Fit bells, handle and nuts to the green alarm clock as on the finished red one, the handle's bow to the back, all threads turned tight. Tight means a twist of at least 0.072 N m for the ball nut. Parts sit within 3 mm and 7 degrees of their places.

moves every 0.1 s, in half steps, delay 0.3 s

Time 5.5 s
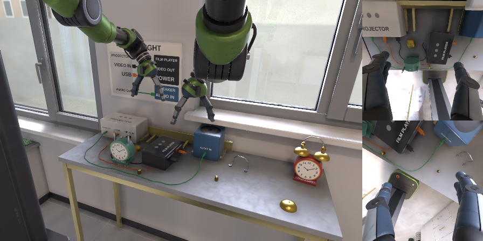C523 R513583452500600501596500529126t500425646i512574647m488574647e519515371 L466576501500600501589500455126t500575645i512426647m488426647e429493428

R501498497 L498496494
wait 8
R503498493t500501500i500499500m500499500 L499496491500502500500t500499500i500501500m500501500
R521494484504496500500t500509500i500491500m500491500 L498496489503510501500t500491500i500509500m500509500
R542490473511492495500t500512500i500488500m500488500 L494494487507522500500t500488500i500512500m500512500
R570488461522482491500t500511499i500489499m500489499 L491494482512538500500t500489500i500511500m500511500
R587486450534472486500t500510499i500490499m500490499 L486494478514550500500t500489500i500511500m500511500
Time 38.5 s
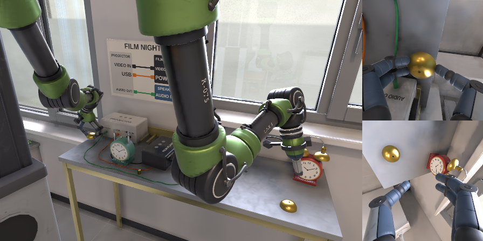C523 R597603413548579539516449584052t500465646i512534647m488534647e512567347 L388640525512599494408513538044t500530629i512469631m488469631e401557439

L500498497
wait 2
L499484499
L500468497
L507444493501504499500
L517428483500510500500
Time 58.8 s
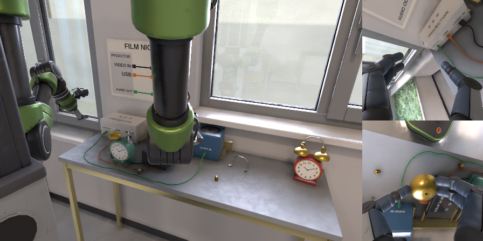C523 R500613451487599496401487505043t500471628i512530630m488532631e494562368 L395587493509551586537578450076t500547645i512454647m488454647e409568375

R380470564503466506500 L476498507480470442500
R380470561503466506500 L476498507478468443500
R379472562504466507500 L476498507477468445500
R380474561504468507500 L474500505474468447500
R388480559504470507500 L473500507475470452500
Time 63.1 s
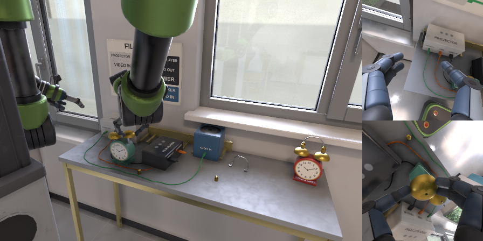C523 R448612473477597492416476451043t500471628i512530630m488532632e475548388 L382588497522567571597492477076t500547645i512454647m488454647e402570393

R501510499
R500498497
hold
hold
hold
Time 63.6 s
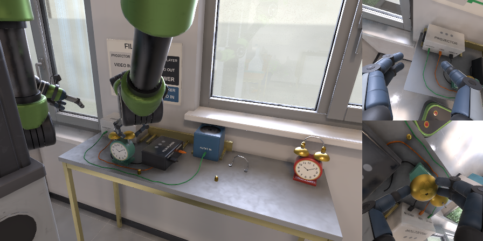C523 R449614473477597492416476451043t500471627i512530630m488532631e475548388 L382588497522567571597492477076t500547645i512454647m488454647e402570393

hold
hold
hold
R501502496
R501506496
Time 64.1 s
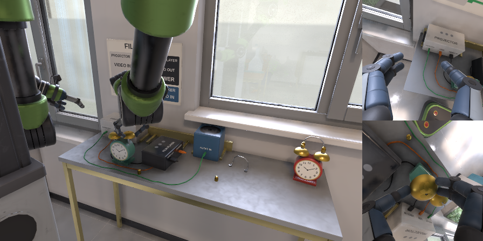C523 R448613473477597492416476451043t500471628i512530630m488532632e475548388 L382588497522567571597492477076t500547645i512454647m488454647e402570393

R501508496
R501512496
R500498497
hold
hold
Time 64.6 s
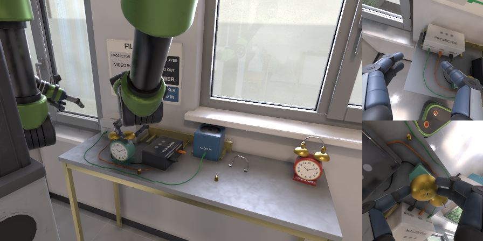C523 R448614473477597492416476451043t500471627i512530630m488532631e476548388 L382588497522567571597492477076t500547645i512454647m488454647e402570393

hold
hold
hold
hold
R501500496
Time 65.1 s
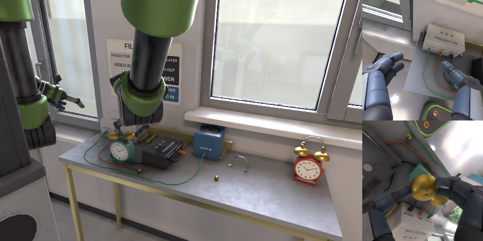C523 R448613473477597492416476451043t500471628i512530630m488532631e475548388 L382588498522567571597492477076t500547645i512454647m488454647e402570393

hold
R500496497
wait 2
R499496499
R500496500
hold
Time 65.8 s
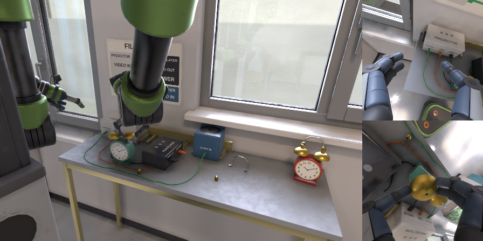C523 R448613473477597492416476451043t500471628i512530630m488532632e475548388 L382588497522567571597492477076t500547645i512454647m488454647e402570393

R501498499
R501500499
R500502497
R500502497
R500502497
hold
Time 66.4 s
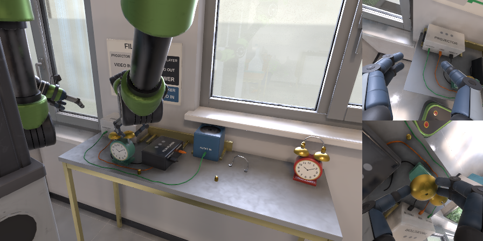C523 R448613473478597492416476451043t500471628i512530630m488532632e475548388 L382588497522567571597492477076t500547645i512454647m488454647e402570393

R501502496
hold
R501502496
R500502497
hold
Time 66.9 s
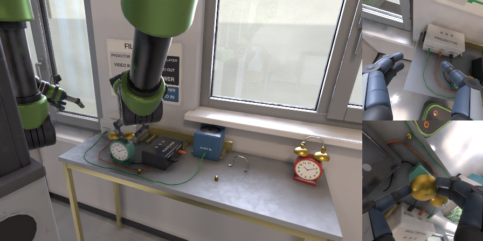C523 R448614473478597492416476451043t500471628i512530630m488532632e475548388 L382588497522567571597492477076t500547645i512454647m488454647e402570393

R501502499499500499500
R501502499
R501502499
R500502497
hold
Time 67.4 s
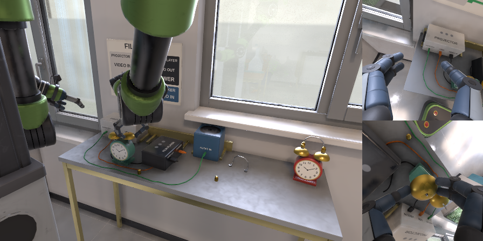C523 R448615473478597491416476451043t500471628i512530630m488532632e475548388 L382588497522567571597492477076t500547645i512454647m488454647e402570393

R500502497
hold
R500502497499500499500
hold
R500502497
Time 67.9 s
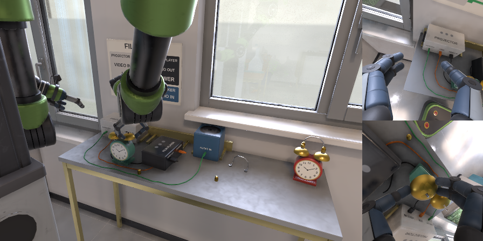C523 R448615473478597491416476451043t500471628i512530630m488532632e475547389 L382588497522567571597492477076t500547645i512454647m488454647e402570393

hold
R501502499
hold
R500502497
R500502497
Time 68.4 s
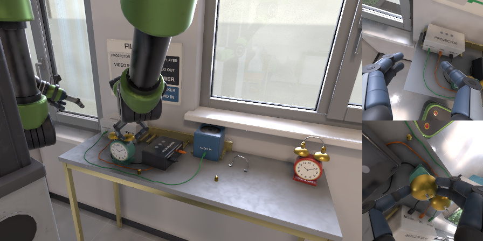C523 R448616473479597490416477451043t500471628i512530630m488532632e475547389 L382588497522567571597492477076t500547645i512454647m488454647e402570393

R500502497
R501502496499498499500
R501502496
R500502497
R501502499
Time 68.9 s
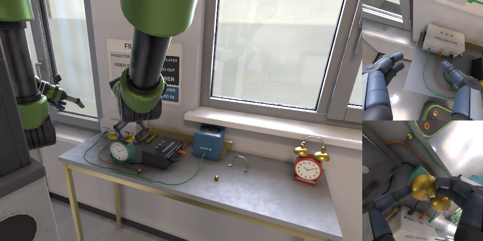C523 R448617473479597490416477451043t500471628i512530630m488532632e475547389 L382588497522567571597492477076t500547645i512454647m488454647e402570393

hold
R501504496
hold
hold
R501502496
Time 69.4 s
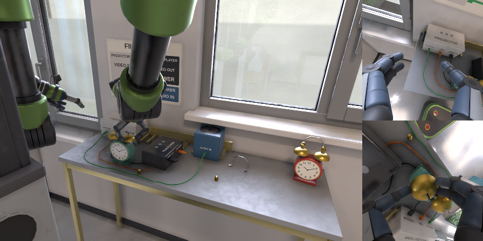C523 R448617473479597489416477451043t500471628i512530630m488532632e474546390 L382588497522567571597492477076t500547645i512454647m488454647e402570393

hold
R501500496
R500498497
hold
hold
hold
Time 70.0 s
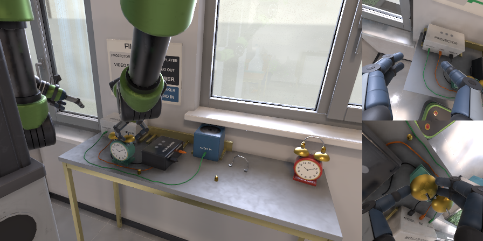C523 R448617473479597489416477451043t500471628i512530630m488532632e474546390 L382588497522567571597492477076t500547645i512454647m488454647e402570393

hold
Rt500505499i500494498m500495499
Rt500501500i500498500m500499500
Rt500499500i500501500m500501501
Rt500498500i500502502m500502503
Rm500502503
hold
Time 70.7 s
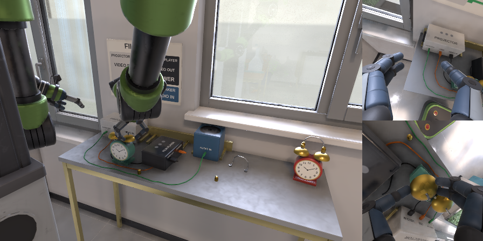C523 R448617473479597489416477451043t500471628i512530630m488532632e474546390 L382588497522567571597492477076t500547645i512454647m488454647e402570393

hold
R501490499
R501480499
R500466497m500499500
R500456494t500498503m500498498
R499456484503500500500t500497503i500501501
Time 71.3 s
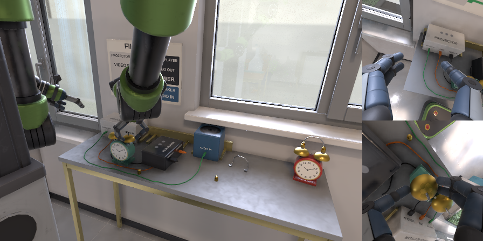C523 R448617473480597489416477451048t500469628i512533632m488535635e474546390 L382588497522567571597492477076t500547645i512454647m488454647e402570393

R497462477504500499500m500499498
R496476479504500499500
Rt500499501
hold
hold
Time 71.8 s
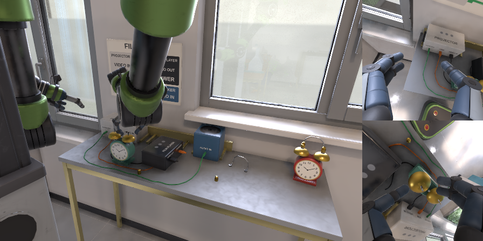C523 R448609471480598491416478451050t500466631i512533633m488533633e475549387 L382588497522567571597492477076t500547645i512454647m488454647e402570393

hold
hold
hold
Rt500498502i500502502m500502502
Rt500489509i500510509m500511509
Rt500474514i500525514m500525514
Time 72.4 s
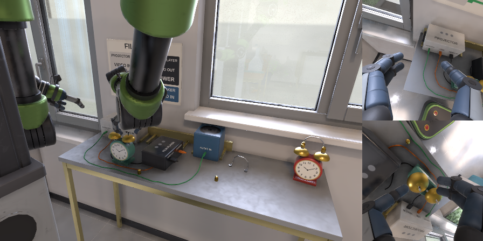C523 R448608471480598491416478450051t500465632i512534633m488533633e475550386 L382588498522567571597492477076t500547645i512454647m488454647e402570393

Rt500467511i500531511m500532511
Rt500474505i500527505m500527505
hold
Rt500494499i500506499m500506499
hold
hold
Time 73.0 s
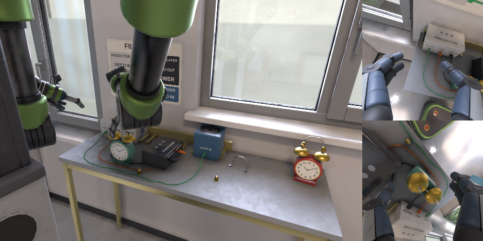C523 R448608471480598491416478450120t500431646i512568647m488568647e475550386 L382588497522567571597492477076t500547645i512454647m488454647e402570393

R520502483507500499500t500508500i500492500m500492500 L492496500494496491500
R541504468514498497500t500512500i500488500m500488500 L483494503489492483500
R573510454528496492500t500511500i500488500m500488500 L476490507479484470500
R593510449541494488500t500511500i500489500m500489500 L474490505474480461500
R607514452551494484500t500511500i500489500m500489500 L473488507468476456500
R612514458557492481500t500511500i500489500m500489500 L473490507465474456500
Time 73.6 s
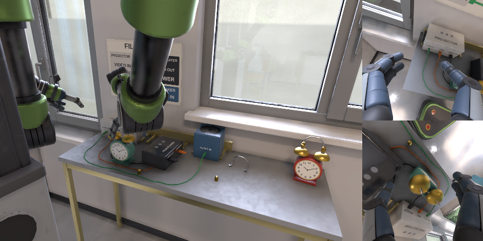C523 R450609469481598494416481450116t500433646i512565647m488566647e477553382 L381588498523568570597488479076t500547645i512454647m488454647e401570394

R619514465557490478500t500511500i500489500m500489500 L472490508462472456500
R623514472557488475500t500511500i500489500m500488500 L472492508464472457500
R630514476550488474500t500511500i500488500m500488500 L473492507467476463500
R632514480541488474500t500511500i500488500m500488500 L476492507471480470500
R632514486531488475500t500512500i500488500m500488500 L483492505479484479500
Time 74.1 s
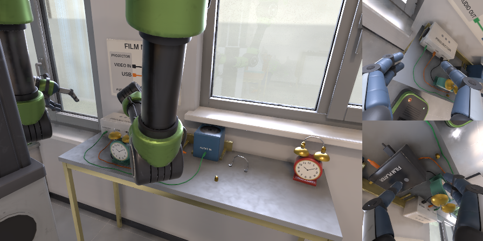C523 R472611461491596528418509443082t500450646i512549647m488549647e489567353 L375586500534574558590456503076t500547645i512454647m488454647e395569402

R633514490522488473500t500512500i500488500m500488500 L486494503485488484500
R633514496512488475500t500512500i500488500m500488500 L490496501490492490500
R634512500502490476500t500503499i500498499m500498499 L492496500494496494500
R634512503490490479500t500507498i500494499m500494499
R634510509483492480500t500502500i500499500m500499500 L497498497
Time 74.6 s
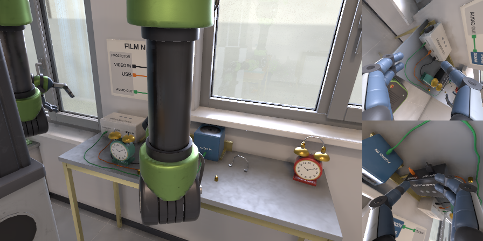C523 R501614458504584554428540443046t500467646i512531647m488531647e496570332 L370585501543576548576441526076t500547645i512454647m488454647e390568406

R634510512476492481500t500507499i500495499m500495499
R634508517473492484500t500510497i500492498m500492498
R634508520470492487500t500501500i500499500m500499500
R630506524472494488500t500503500i500497500m500497500
R620506526476494490500t500496502i500503501m500503501
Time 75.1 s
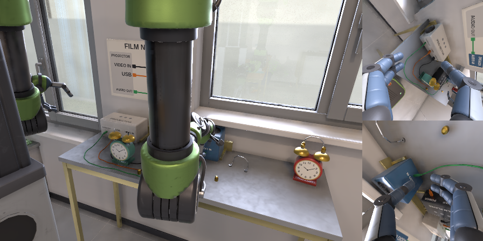C523 R529617459513587548440546434030t500476645i512524646m488524646e497570336 L369585502544576547574439529076t500547645i512454647m488454647e389568407

R606504525482496493500t500502500i500498500m500498500
R582502521t500497501i500501501m500501501
R558500516494500497500
R535500510
R521500505499500499500
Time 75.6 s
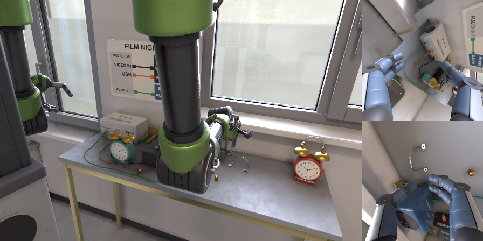C523 R556620464518593532447536423023t500480645i512520646m488520646e505567353 L369585502544576547574439529076t500547645i512454647m488454647e389568407

R511500500
hold
hold
hold
R506516503
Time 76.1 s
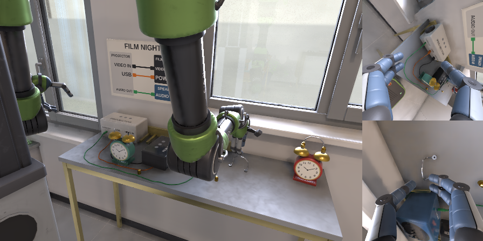C523 R565620467519594529448535422026t500478645i512521647m488521647e509565359 L369585501544576547574439529076t500547645i512454647m488454647e389568407

R511534509499500501500
R515552513
R515554513
R513546510
R508534506
R506520503
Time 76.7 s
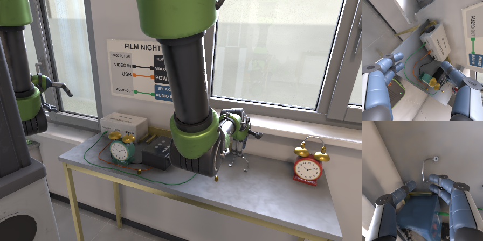C523 R566625469519594528447534422026t500478645i512521647m488521647e511564362 L369585501544576547574439529076t500547645i512454647m488454647e389568407

R503514500
hold
hold
hold
hold
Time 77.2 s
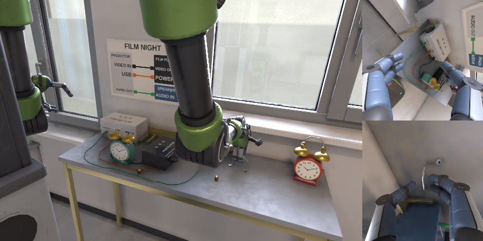C523 R568632471518594528447534422026t500478645i512521647m488521647e513562366 L369585501544576547574439529076t500547645i512454647m488454647e389568407

hold
Rt500504500i500496500m500496500
R500500497t500505500i500495500m500495500
Rt500505500i500495500m500495500
Rt500505500i500495500m500495500
R500498497t500505500i500495500m500495500
Rt500505500i500495500m500495500
